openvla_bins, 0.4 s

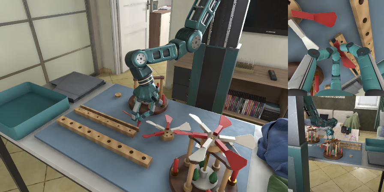R -23 90 775, -27 89 38, -96 -25 -10, 4, tips 0 -5 150, 17 10 152, -5 3 151. Base. Camera 566, 1 -86 -52

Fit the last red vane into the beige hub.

149 130 119 125 28 96 66 128 128 128 128 128 128 128 128 128 128 128 128
